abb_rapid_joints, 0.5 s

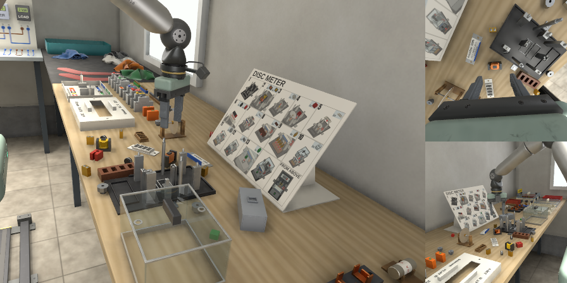R joints 16 25 7 99 -4 57 44, 545 -96 139, 0 0 -100, -79 -62 1, 61. Torso joints 470. Base. Camera 229 -834 414, 49 79 -38, 87 -49 10
MoveAbsJ [16.1,24.9,7.0,98.7,-3.8,56.7,44.4], vmax, fine, tool0;
g_MoveTo 61.1;
Set_torso [469.6];
Set_base [0.0,0.0,0.0];

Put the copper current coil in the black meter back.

MoveAbsJ [15.1,30.7,5.9,102.0,-3.9,47.4,46.2], vmax, fine, tool0;
Set_base [0.0,-0.2,0.0];
